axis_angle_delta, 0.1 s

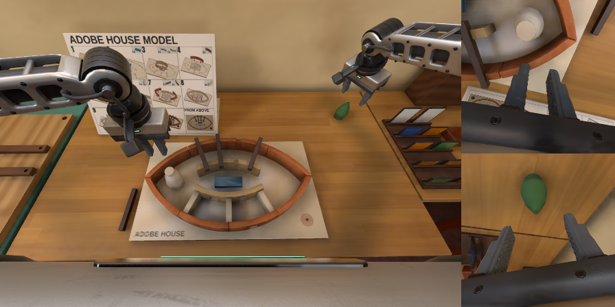R 596 -409 105, 18 -30 -94, 86 51 0, 62. L 355 183 137, 1 0 -100, -6 100 -1, 23. Base. Head 0 58. Camera 109 0 517, 53 0 -85, 0 -100 0

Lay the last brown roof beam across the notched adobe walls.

left position: -2.1 5.5 -1.3; rotation: 0.16 0.14 -0.98 2.0
base: 0.0 0.0 0.0
